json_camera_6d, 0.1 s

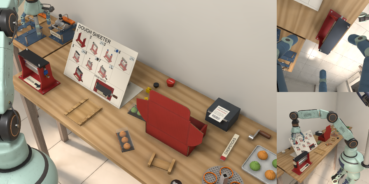R -493 -317 1665, -4 72 70, -67 50 -55, 114, tips 0 -65 147, 57 32 147, -56 33 147. Base. Camera 2076, 0 -73 -69
{"arm": {"position": [-0.493, -0.317, 1.665], "rotation": [0.739, 0.490, -0.462, -0.673, 0.499, -0.547], "gripper": 0.114, "thumb": [0.000, -0.065, 0.147], "index": [0.057, 0.032, 0.147], "middle": [-0.056, 0.033, 0.147]}, "base": [0.000, 0.000, 0.000]}

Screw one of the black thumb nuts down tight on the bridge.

{"arm": {"position": [-0.491, -0.318, 1.666], "rotation": [0.739, 0.491, -0.462, -0.673, 0.497, -0.548], "gripper": 0.115, "thumb": [0.000, -0.066, 0.147], "index": [0.057, 0.032, 0.147], "middle": [-0.057, 0.033, 0.147]}, "base": [0.003, -0.017, -0.061]}
